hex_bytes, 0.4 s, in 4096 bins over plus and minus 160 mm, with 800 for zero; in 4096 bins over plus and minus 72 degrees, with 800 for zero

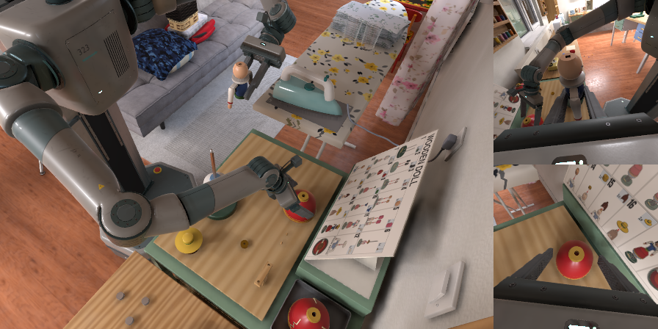R 185 829 490, 54 82 18, 32 0 -95, 113. L -14 561 700, -48 50 -72, -83 0 55, 38. Base. Camera 1664, 1 80 61, 100 -1 0

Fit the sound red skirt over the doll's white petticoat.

80D7FF8358008008001D8800800800800800800C62800800800
